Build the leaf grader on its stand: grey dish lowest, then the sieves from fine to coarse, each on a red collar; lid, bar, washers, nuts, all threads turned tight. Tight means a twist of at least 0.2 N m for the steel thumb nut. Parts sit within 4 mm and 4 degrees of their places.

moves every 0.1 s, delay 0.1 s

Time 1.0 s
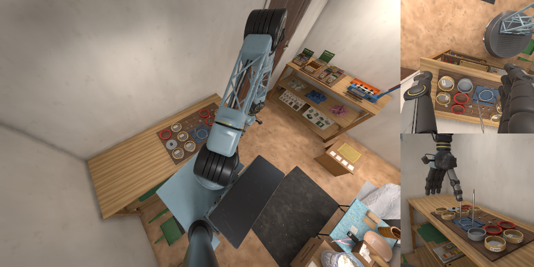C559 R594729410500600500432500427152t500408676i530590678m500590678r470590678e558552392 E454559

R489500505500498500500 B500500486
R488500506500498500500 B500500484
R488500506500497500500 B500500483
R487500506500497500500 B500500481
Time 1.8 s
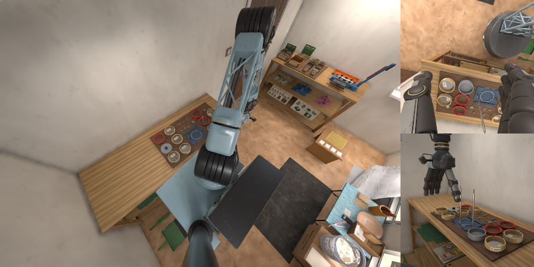C559 R582729415500600500438500421152t500408676i530590678m500590678r470590678e550551395 E454559

R481500507500496500500 B500500477
R480500507500496500500 B500500477
R479499507500495500500 B500500476
R478499507500495500500 B500500476
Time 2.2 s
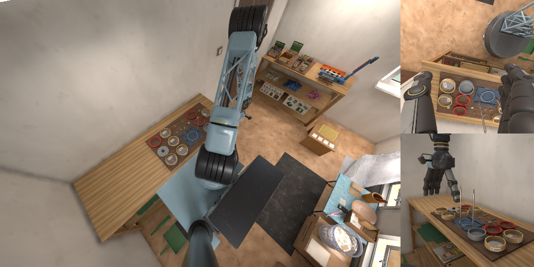C559 R574729419500600500443500418152t500408676i530590678m500590678r470590678e543551396 E454559

R479500507500496500500 B500500476
R478500507500495501500 B500500476
R477500506500495501500e491498501 B500500475
R477500505500495500500 B500500475
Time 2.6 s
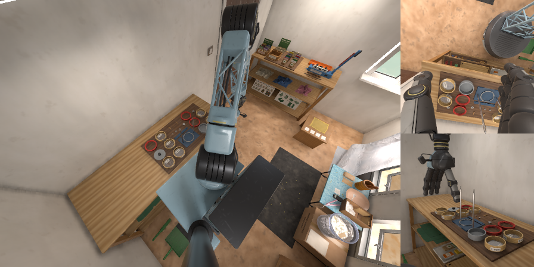C559 R564729422500600500450500414152t500408676i530590678m500590678r470590678e537551398 E454559

R478500505500496500500 B500500476
R476500505500495500500 B500500477
R477500505500495500500 B500500477
R477500504500495500500 B500500477
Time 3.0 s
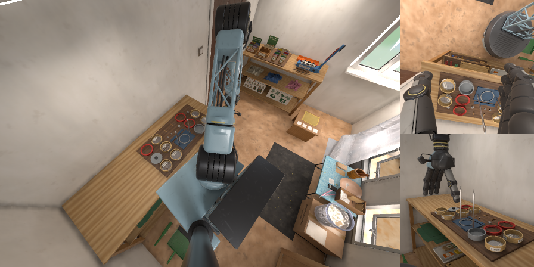C559 R554730424500600500456500410152t500408676i530590678m500590678r470590678e530550398 E454559

R479500504500496500500 B500500478
R478499504500496500500 B500500479
R479499503500496500500 B500500480
R479500502500496500500 B500500481
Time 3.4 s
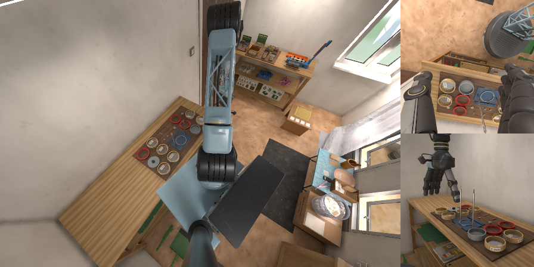C559 R546729425500600500461500408152t500408676i530590678m500590678r470590678e524550399 E454559

R481500502500496500500 B500500483
R482500502500496500500 B500500484
R483500501500496500500 B500500485
R484500500500497500500 B500500486
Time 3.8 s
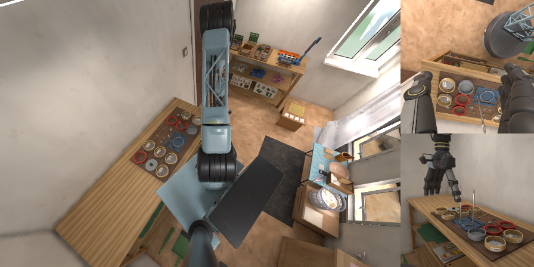C559 R537730426500600500468500405152t500408676i530590678m500590678r470590678e517550399 E454559

R485500500500497500500 B500500488
R486500500500497501500 B500500490
R488500500500498501500 B500500491
R491499500500498500500 B500500492
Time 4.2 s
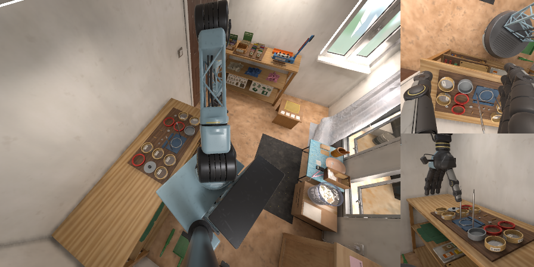C559 R530730426500600500472500404152t500408676i530590678m500590678r470590678e513550399 E455559

R491499500 B500500494
R492500500500498500500 B500500496
R494500500
R496500500
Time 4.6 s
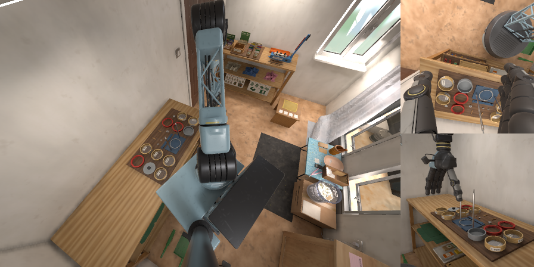C559 R527729426500600500475500403152t500408676i530590678m500590678r470590678e511549399 E455559

R496500500
R496500499500499500500
hold
R500500500
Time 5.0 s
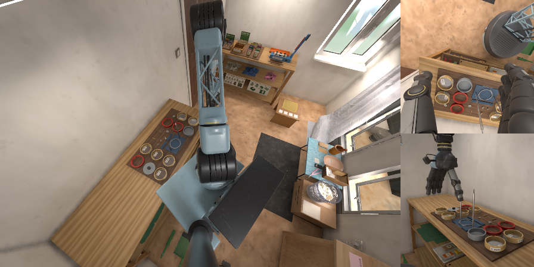C559 R525729426500600500475500403152t500408676i530590678m500590678r470590678e509549399 E454559

hold
hold
hold
R500502500
R500508500e500508500
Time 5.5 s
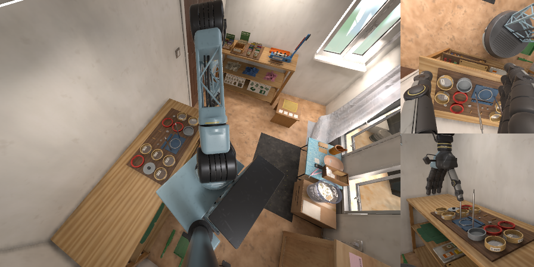C559 R525730426500600500475500403152t500408676i530590678m500590678r470590678e509549399 E454559

R500515500e500515499
R500520499e500520499
R500524500e501523502
R500526500e502525503
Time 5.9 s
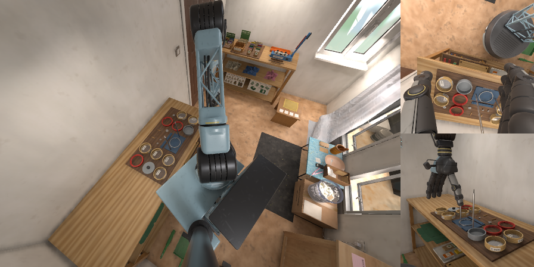C559 R525730426500600500475500403152t500408676i530590678m500590678r470590678e509550399 E454559

R500523500e501523501
R500521500e500521500
R500520499e500520500
R500520499e500520500
